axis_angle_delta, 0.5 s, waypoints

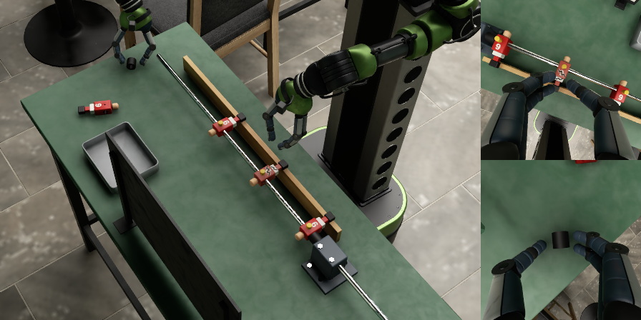R 510 -363 23, 40 36 -85, 83 -53 17, 41, tips 0 -31 145, 12 27 146, -12 27 147. L 381 188 178, 44 16 -89, 35 -94 0, 16, tips 0 17 145, 12 -16 146, -12 -16 146. Base. Camera 997 987 1530, -31 -48 -82, -85 53 1

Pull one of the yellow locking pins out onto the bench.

right position: -1.8 2.8 8.3; rotation: 0.00 -0.24 -0.97 13.2; gripper: 3.8; thumb: 0.0 0.2 0.0; index: 0.0 0.0 0.0; middle: 0.0 0.0 0.0
left position: 2.5 -9.1 -3.3; rotation: -0.41 0.70 0.59 17.0; gripper: 1.6; thumb: 0.0 0.0 0.0; index: 0.0 0.0 0.0; middle: 0.0 0.0 0.0
base: 0.0 0.0 0.0
